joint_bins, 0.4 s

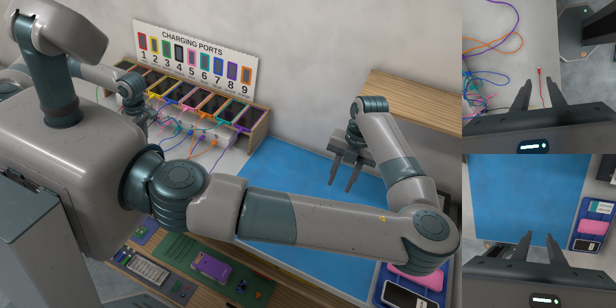R joints 91 77 -86 111 92 -95 34, 500 -493 1097, 0 0 -100, -1 -100 0, 39. L joints 75 44 -89 135 75 -91 1, 421 175 970, 0 1 -100, -100 0 0, 40. Torso joints 808. Base. Camera -280 -501 1839, 66 31 -68, 47 -88 6

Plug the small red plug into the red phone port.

128 128 128 128 128 128 127 78 113 127 119 119 108 137 123 79 128 128 128 128
